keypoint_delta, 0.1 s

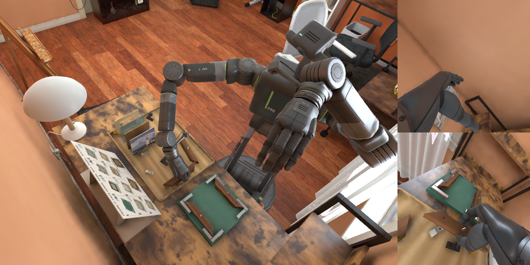R 7 1074 525, 0 100 0, 64 0 -77, 24, tips 15 27 124, 23 66 125, 7 66 124, -10 42 56, -22 42 51. L 185 435 266, -33 81 -49, 45 59 67, 96, tips 15 12 123, 21 -106 124, 4 -106 125, -13 -107 122, -28 -104 102. Base. Camera 1145, 7 81 59, 100 -8 0

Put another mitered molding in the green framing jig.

R548499468509501489490501511t501511497i499494499m500496499r500500500l501499500 L500500500 B500500500
